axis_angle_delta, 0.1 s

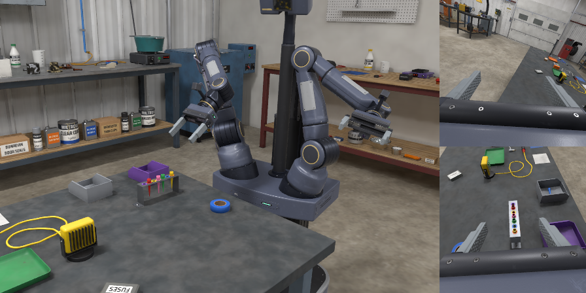R 442 -125 191, 81 -13 -58, -16 -99 0, 90. L 254 392 255, 99 9 -7, 11 -97 21, 110. Base. Camera 1380 692 561, -78 -55 -31, -58 81 2

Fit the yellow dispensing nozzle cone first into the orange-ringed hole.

done
